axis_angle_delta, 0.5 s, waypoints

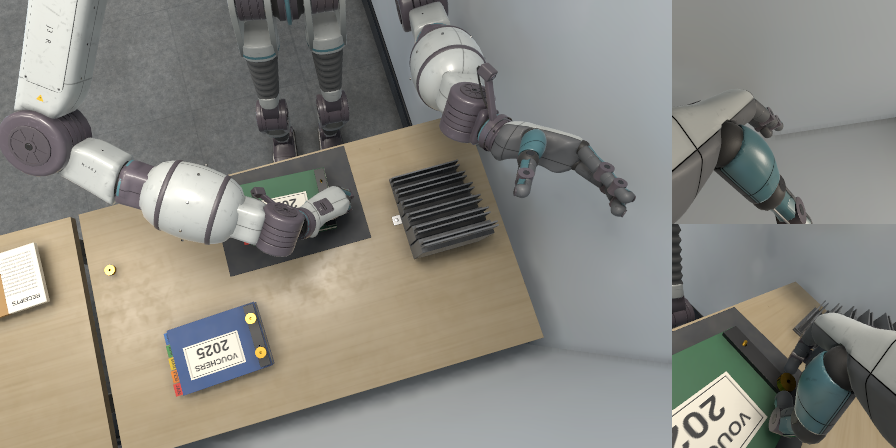R 457 35 46, 0 3 -100, -41 91 3, 14, tips 24 34 134, 26 82 136, 9 54 93. L 574 371 524, 81 -17 56, -22 -97 2, 119, tips 21 14 152, 30 -130 154, 6 -130 154. Base. Camera 703 12 1189, -19 3 -98, 13 99 1

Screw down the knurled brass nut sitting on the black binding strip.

right position: -0.2 0.2 0.1; rotation: -0.02 0.03 1.00 21.3; gripper: 0.7; thumb: 0.0 0.3 0.0; index: 0.0 -0.5 0.0; middle: 0.0 0.0 0.0
left position: 0.0 0.0 0.0; rotation: 0.51 -0.45 -0.73 0.1; thumb: 0.0 0.0 0.0
base: 0.0 0.0 0.0
